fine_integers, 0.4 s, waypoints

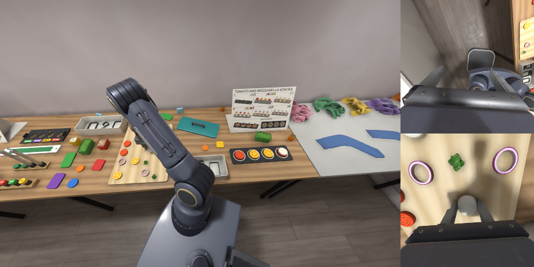R 450 -391 791, 0 0 -100, -93 -36 0, 48. L 335 271 1249, 0 0 -100, 0 -100 0, 110. Base. Head -70 52. Camera -2 -71 1523, 21 -58 -79, -94 -34 0
45048,-39141,79089,-25888,17798,62,4845,33512,27065,124854,-31414,3,28,11000,0,0,0,-12243,9068

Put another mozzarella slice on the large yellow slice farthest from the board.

42150,-40054,83435,-25881,17798,33,4781,33531,27051,124861,-31418,4,18,11000,5,7,1,-12223,9057
